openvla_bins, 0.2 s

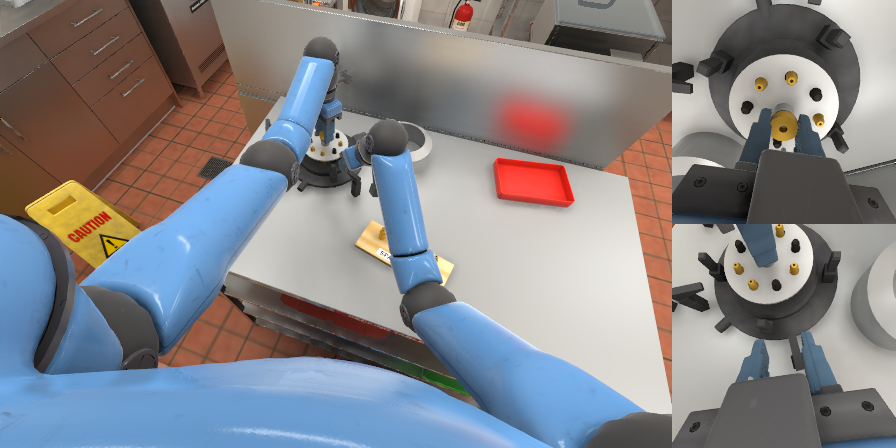R 39 -161 773, -25 -2 97, 89 -38 23, 39. L -32 -257 849, 0 51 86, -60 -69 41, 29. Base. Camera 1606, 0 -51 -86

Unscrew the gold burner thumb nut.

128 128 128 128 128 128 105 128 128 128 128 88 61 54 128 128 128
